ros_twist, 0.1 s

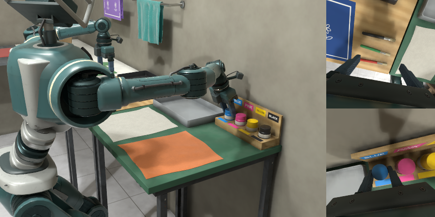R 682 -90 859, 42 -1 -91, -3 -100 -1, 40. L 358 388 960, 0 0 -100, 0 -100 0, 110. Base. Camera -236 -1079 1387, 49 79 -36, 85 -52 0

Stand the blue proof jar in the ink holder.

right_twist: {linear: {x: 0.000, y: 0.000, z: 0.000}, angular: {x: 0.01, y: -0.03, z: 0.00}}
right_gripper: {position: 0.030}
left_twist: {linear: {x: 0.000, y: 0.000, z: 0.000}, angular: {x: 0.00, y: 0.00, z: 0.00}}
left_gripper: {position: 0.110}
cmd_vel: {linear: {x: 0.000, y: 0.000}, angular: {z: 0.00}}
